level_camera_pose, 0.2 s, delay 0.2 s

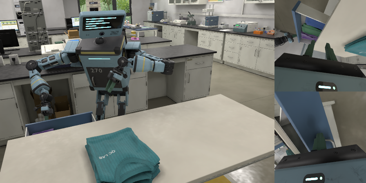R -683 792 1373, 13 75 -65, -14 66 74, 0. L -209 524 1352, -49 82 -28, 51 1 -86, 36. Base. Camera 1516, -1 37 93, 100 3 0
R329698593513575435486566574000 L448631588451582472551501414036 B500500500

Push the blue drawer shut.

R334698580512567427490574566002
